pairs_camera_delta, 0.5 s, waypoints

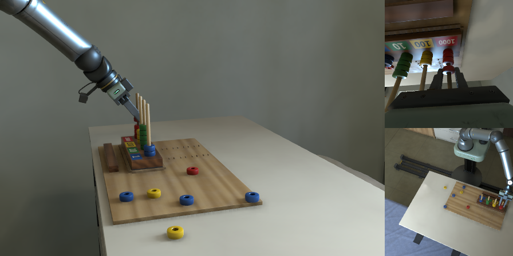R -161 -36 1250, 60 73 34, -26 -22 94, 28. Base. Camera 371, -2 -97 -24

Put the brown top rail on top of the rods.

position x=+0 y=+10 z=+3 rotation rx=+0.5 ry=-0.4 rz=-0.3 grip=+14 | base forward=+0 left=+0 turn_left=+0.0
